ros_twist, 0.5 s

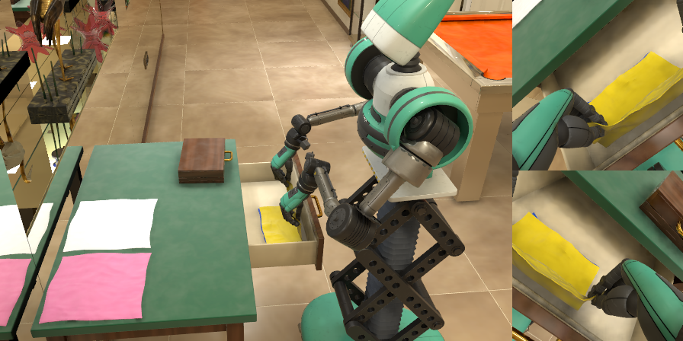R 269 -313 769, -27 4 -96, 96 10 -27, 0, tips 13 48 124, 22 52 126, 2 46 124, -12 47 121, -28 49 110. L 268 -109 764, -27 -5 -96, -96 11 26, 0, tips 13 -45 124, 23 -51 126, 2 -52 127, -13 -47 122, -28 -49 109. Base. Camera 530 1249 1806, -8 -84 -53, -100 9 0

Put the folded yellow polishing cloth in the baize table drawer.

right_twist: {linear: {x: 0.070, y: 0.004, z: -0.059}, angular: {x: 0.01, y: 0.06, z: 0.00}}
right_gripper: {position: 0.000}
right_thumb: {thumb_x: 0.000, thumb_y: 0.000, thumb_z: 0.000}
right_index: {index_x: 0.000, index_y: 0.000, index_z: 0.000}
right_middle: {middle_x: 0.000, middle_y: 0.000, middle_z: 0.000}
right_ring: {ring_x: 0.000, ring_y: 0.000, ring_z: 0.000}
right_little: {little_x: 0.000, little_y: 0.000, little_z: 0.000}
left_twist: {linear: {x: 0.065, y: 0.003, z: -0.050}, angular: {x: 0.02, y: 0.05, z: 0.00}}
left_gripper: {position: 0.000}
left_thumb: {thumb_x: 0.000, thumb_y: 0.000, thumb_z: 0.000}
left_index: {index_x: 0.000, index_y: 0.000, index_z: 0.000}
left_middle: {middle_x: 0.000, middle_y: 0.000, middle_z: 0.000}
left_ring: {ring_x: 0.000, ring_y: 0.000, ring_z: 0.000}
left_little: {little_x: 0.000, little_y: 0.000, little_z: 0.000}
cmd_vel: {linear: {x: 0.000, y: 0.000}, angular: {z: 0.000}}
